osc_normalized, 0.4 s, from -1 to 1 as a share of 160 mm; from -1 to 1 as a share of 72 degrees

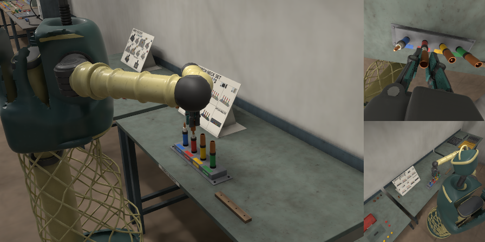R 536 -106 195, 0 0 -100, 22 -98 0, 21. Base. Camera 253 -1682 957, 13 89 -43, 98 -17 -5

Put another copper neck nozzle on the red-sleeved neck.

[-0.001, 0.004, -0.056, 0.000, 0.000, 0.000, 0.80, 0.000, 0.000, 0.000]
